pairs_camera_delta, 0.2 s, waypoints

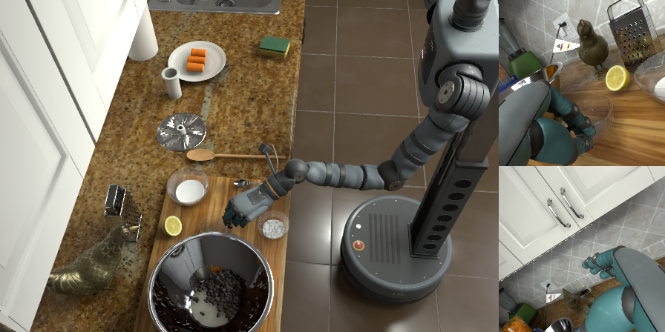R 249 -446 1132, -38 87 -31, -92 -35 14, 96, tips 15 -12 123, 21 106 124, 4 106 125, -13 107 122, -28 104 102. L -52 140 1363, -44 60 67, 73 -20 66, 0, tips 12 -38 125, 22 -49 125, 7 -51 126, -10 -43 56, -22 -41 51. Camera 2169, -4 -57 -82

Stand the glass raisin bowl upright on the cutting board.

R: position x=+0 y=+0 z=+0 rotation rx=+0.0 ry=+0.0 rz=+0.0 | L: position x=+1 y=+3 z=+4 thumb thumb_x=+9 thumb_y=-32 thumb_z=-15 index index_x=-4 index_y=+17 index_z=-8 middle middle_x=-2 middle_y=+16 middle_z=-9 ring ring_x=+0 ring_y=+0 ring_z=+0 little little_x=+0 little_y=+0 little_z=+0
